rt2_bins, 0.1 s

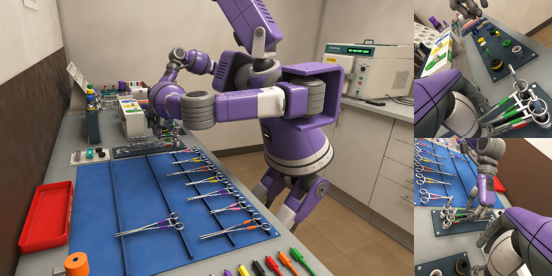R 298 -436 167, 0 0 -100, 71 70 0, 28, tips 15 25 125, 24 68 125, 6 68 125, -10 40 66. L 398 -269 61, -2 0 -100, -5 100 0, 13, tips 16 -31 125, 24 -60 126, 7 -59 125, -10 -43 56. Base. Camera 620 762 462, -37 -85 -37, -92 39 3

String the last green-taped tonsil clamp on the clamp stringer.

0 128 128 128 128 128 128 180 128 128 128 128 128 128 128 128 128 128 128 128 128 128 123 128 128 127 255 128 128 128 128 128 128 128 128 128 128 128 128 128 128 128
